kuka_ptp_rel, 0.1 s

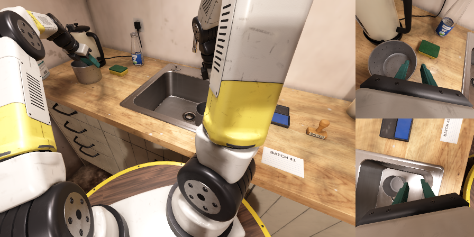R joints -33 6 -52 126 -26 51 109, 406 -348 1020, -9 -26 -96, -94 34 0, 39. L joints 4 56 2 49 14 48 -47, 897 126 1010, 47 -33 -82, -57 -82 0, 38. Camera -56 -27 1408, 70 -23 -68, -32 -95 0

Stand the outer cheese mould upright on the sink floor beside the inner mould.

L: PTP_REL {A1 -0.15, A2 1.02, A3 -0.03, A4 -1.05, A5 -0.06, A6 0.01, A7 0.13}
